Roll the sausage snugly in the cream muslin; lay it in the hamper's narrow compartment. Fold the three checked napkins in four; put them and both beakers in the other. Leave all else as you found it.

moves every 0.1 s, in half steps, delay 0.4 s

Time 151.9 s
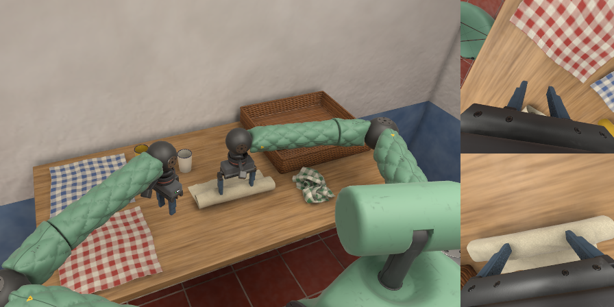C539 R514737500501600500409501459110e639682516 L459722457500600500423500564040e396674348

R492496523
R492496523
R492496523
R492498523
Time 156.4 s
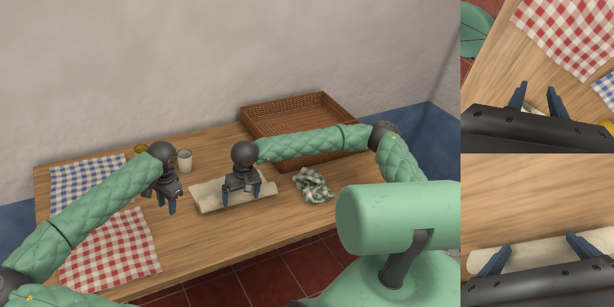C539 R519742489500600500409501459110e642685516 L459722457500600500423500564040e396675348

R494490518
R493492520
R493494520
R493496520
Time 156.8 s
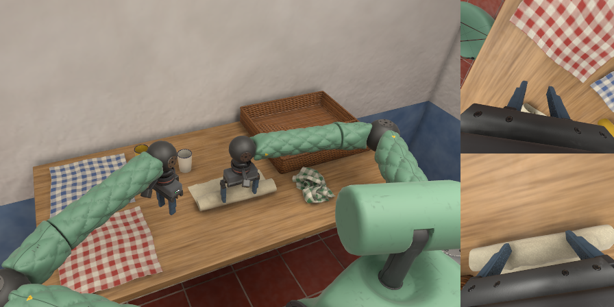C539 R517740493500600500409501459110e641684516 L459722457500600500423500564040e396675348

R492498523
R494498522
R498500512
hold
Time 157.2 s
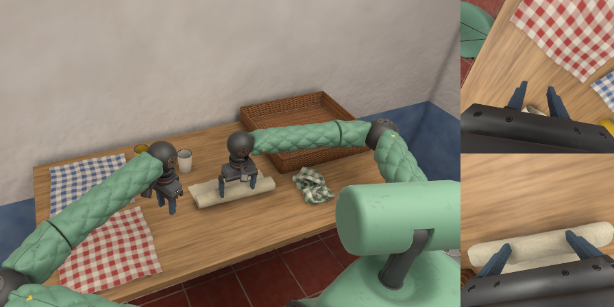C539 R516738497500600500409500459110e640684516 L459722457500600500423500564040e396675348

R502500499
hold
R503500501
R499500509
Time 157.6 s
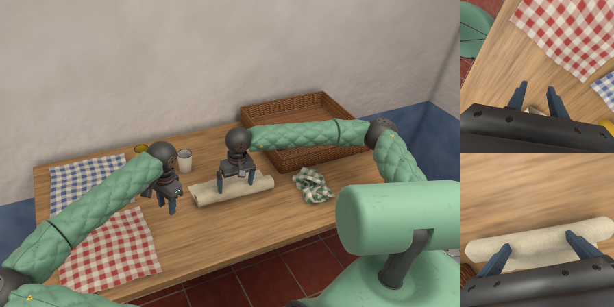C539 R514738501500600500409500459110e640684516 L459722457500600500423500564040e396675348

R494502518e489502500
R493502520e485502500
R491504521e483500501
R491504521e483506501
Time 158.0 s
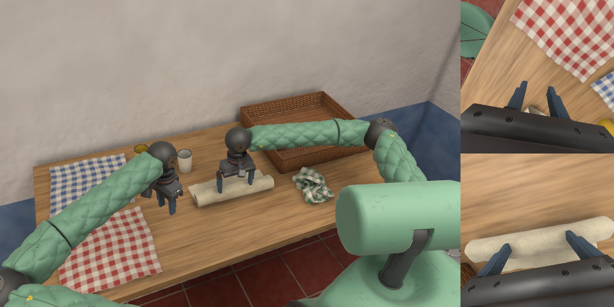C539 R514738501500600500409500459110e639684516 L459722457500600500423500564040e396675348

R493504520
R493500520
R494502522
R492502523
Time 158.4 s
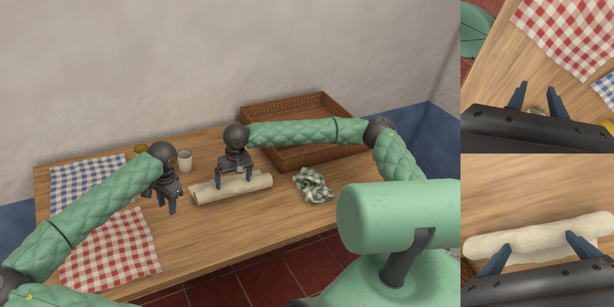C539 R512738506500600500409500459110e638683516 L459722457500600500423500564040e396675348

R492504523
R493504520
R495500515
R497502510
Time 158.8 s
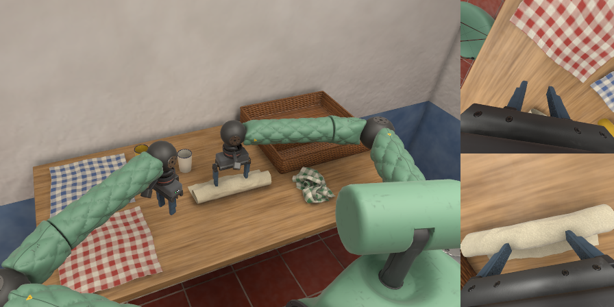C539 R510738511500600500409500459110e636683516 L459722457500600500423500564040e396674348

hold
hold
hold
R502498499
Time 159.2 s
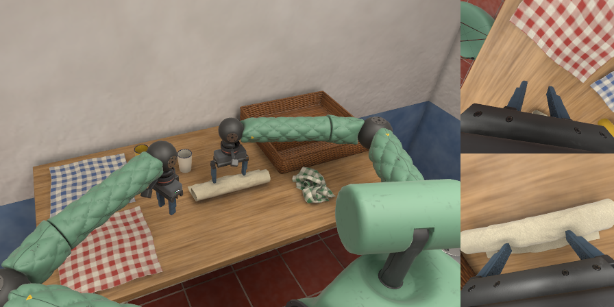C539 R508738514500600500409500459110e635683516 L459722457500600500423500564040e396674348

R501496502
R501492502
R503488501
R502482499
R503480497
R506480489
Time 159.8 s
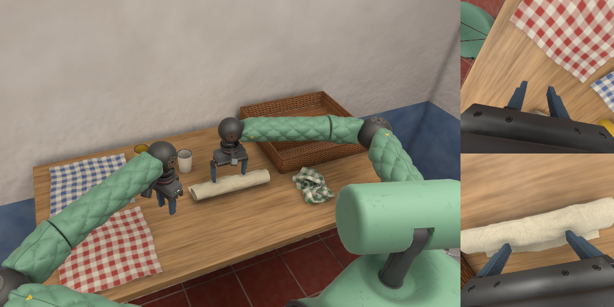C539 R508738515500600500409500459110e634683517 L459722457500600500423500564040e396674348

R511480480
R517482467
R521488457
R524494453
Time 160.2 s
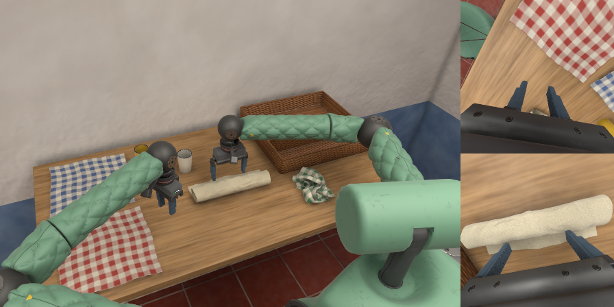C539 R508735515500600500409500459110e634681517 L459722457500600500423500564040e396674348

R522498459
R514498475
R507498491
hold
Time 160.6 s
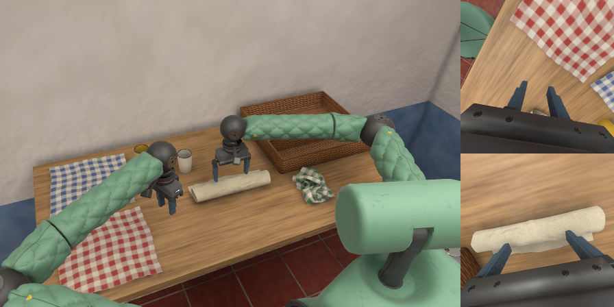C539 R511732507500600501409501459110e637680517 L459722457500600500423500564040e396674348

R502498499
R503498497
R509504485
R515514474
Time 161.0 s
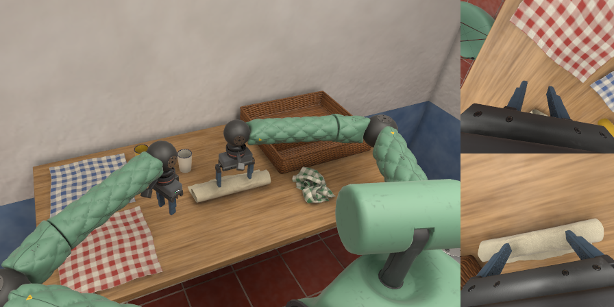C539 R513733503500600500409501459110e639681516 L459722457500600500423500564040e396674348

R518524469500502500500
R515534474
R509540485
R503542497e493522499
R500532504e496516500
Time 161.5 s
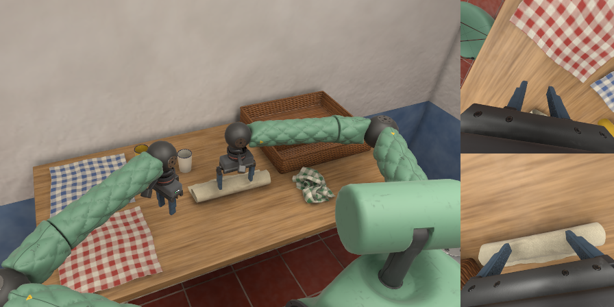C539 R515735499500600500409501459110e640682516 L459722457500600500423500564040e396674348

R500524506
R502514504
hold
hold
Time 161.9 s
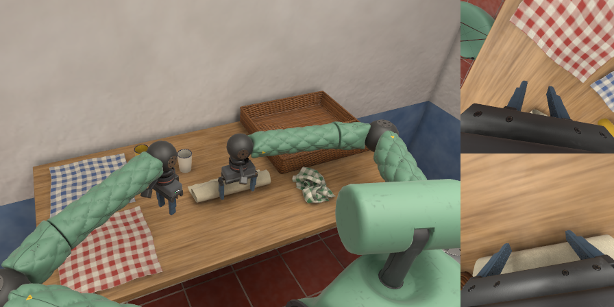C539 R516744497501600500408501460110e640686516 L459722457500600500423500564040e396674348

hold
R496496512
R490496523
R492492523
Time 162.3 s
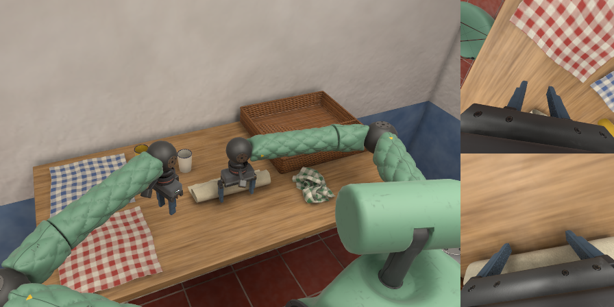C539 R516747498501600500408501460110e640687516 L459722457500600500423500564040e396674348

R495488515
R496484512
R496486512
R496486512
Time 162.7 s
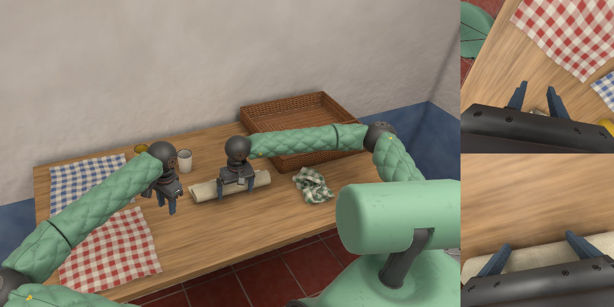C539 R514746501501600500408501460110e639687516 L459722457500600500423500564040e396674348

R496486512
R496486512
R495486515
R495486515
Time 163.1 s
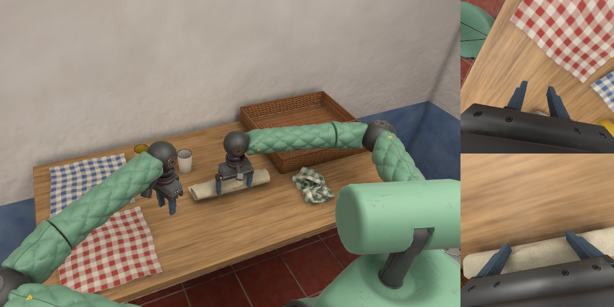C539 R513744504501600500408501460110e638686516 L459722457500600500423500564040e396674348

R494486518
R494488518
R494490518
R495490519
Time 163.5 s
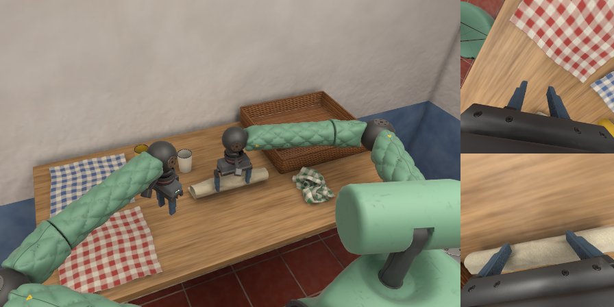C539 R511741507501600500408501460110e637684516 L459722457500600500423500564040e396674348

R493490520
R493492520
R492494523
R492496523
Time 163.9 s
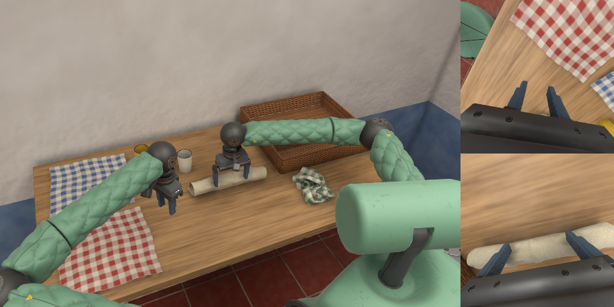C539 R510739512501600500408501460110e636683516 L459722457500600500423500564040e396674348

R492498523
R491498521
R491500521
R492502523
